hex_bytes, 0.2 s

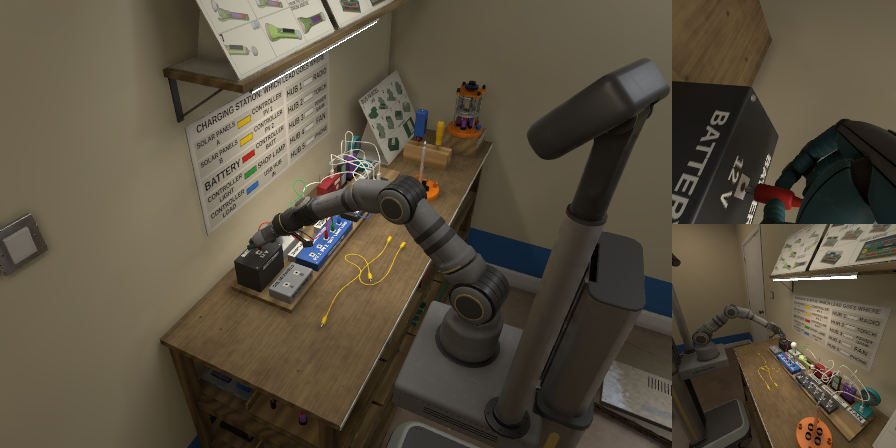R -229 865 1059, -37 74 56, -84 -1 -54, 3, tips 14 26 91, 16 45 92, 6 38 53. Base. Camera 1002, 0 60 80, 100 0 0

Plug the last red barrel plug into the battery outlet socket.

80D80F81C7EF7F0810FFF800800800800800800800800800800800800
